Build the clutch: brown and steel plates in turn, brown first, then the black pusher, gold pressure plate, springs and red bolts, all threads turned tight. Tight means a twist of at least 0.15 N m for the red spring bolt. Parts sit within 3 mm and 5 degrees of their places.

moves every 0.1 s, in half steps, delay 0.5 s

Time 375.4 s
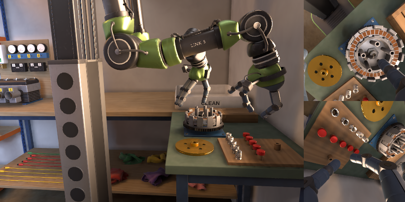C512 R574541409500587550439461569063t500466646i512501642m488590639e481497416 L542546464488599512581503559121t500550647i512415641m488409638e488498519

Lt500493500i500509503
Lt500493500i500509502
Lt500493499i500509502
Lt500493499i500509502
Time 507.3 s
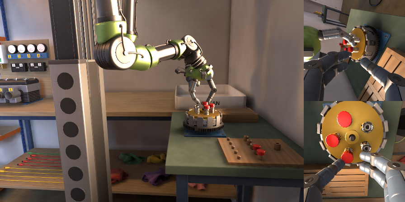C512 R553549481500600501400500507028t500473647i512518647m488517646e471498423 L550539509498548412486587548020t500519646i512482646m488482647e470498526

R476500549t500498501m500486498
R454498530m500486497
R445498497i500493498m500495498
R461498465m500501500
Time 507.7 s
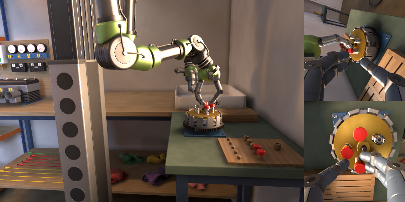C512 R558550476499600500400499507023t500483644i512518647m488528648e473498424 L549538508498548412486587548020t500519646i512482646m488482647e470498526

R489498447i500499500
R521502447t500507498
R544502466t500511497
R551500507
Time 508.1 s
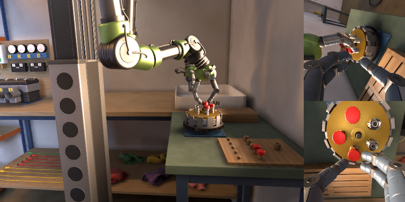C512 R555550482499600500400499507020t500481645i512520647m488516646e474498426 L550539508498548412486587548020t500519646i512482646m488482647e470498525

R539500537t500501500
R509500551m500493499
R478500547t500498501m500487497
R454498530t500498501m500486497
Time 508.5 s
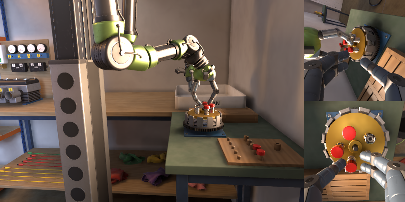C512 R554550475499600500400499507022t500479646i512518647m488518646e470498421 L550539508498548412486587548020t500519646i512482646m488482647e470498526

R445498499i500493498m500495499
R461498465m500500501
R489498447i500499500m500502501
R521502447t500507498m500502500
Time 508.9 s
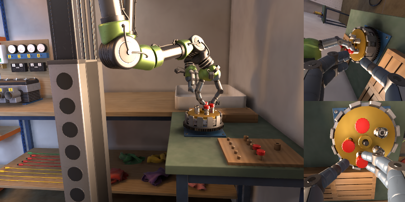C512 R558550479499600499400499507025t500482645i512524648m488524648e475498426 L549539508498548412486587548020t500519646i512482646m488482647e470498526

R544502468t500511497
R551500507m500501500
R539498535t500501500
R509500551m500493499
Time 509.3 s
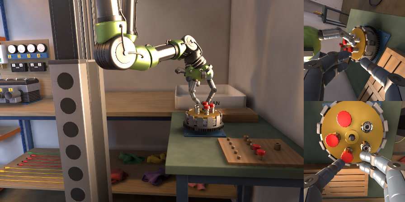C512 R552549481500600501400500507028t500472647i512518646m488517647e471498423 L550539509498548412486587548020t500519646i512482646m488482647e470498526

R478500549t500498501m500486498
R454498530m500486497
R445498499i500493498m500495498
R461498465t500499500m500500499
